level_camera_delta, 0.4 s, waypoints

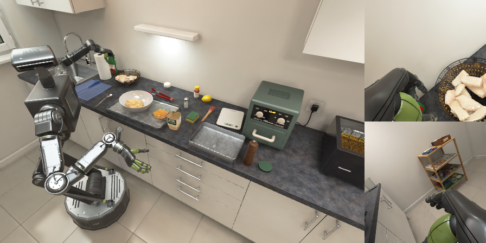R -174 800 670, 89 43 18, 20 0 -98, 96, tips 15 -12 123, 21 106 124, 4 106 126, -13 107 121, -27 101 104. L -622 685 1679, 8 98 18, -56 19 -81, 26, tips 15 -19 124, 15 -75 125, 6 -44 75, -10 -40 66, -21 -39 60. Base. Camera 911, 0 63 77, 100 -1 0

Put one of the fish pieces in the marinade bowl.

R500500499t500499500i500500500m500500500r500499500l499503498 L504506506497500502500t500500500i500500500m500500500r500500500l500500501 B500500500
